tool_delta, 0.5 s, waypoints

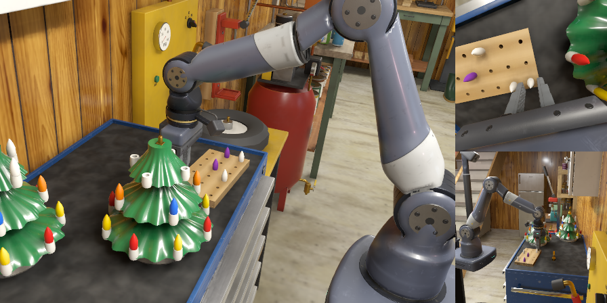R -59 481 806, -1 100 -1, -33 -1 -94, 25. Base. Camera 529, 4 46 89, 100 -9 0

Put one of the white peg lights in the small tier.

R499500512 B500500500
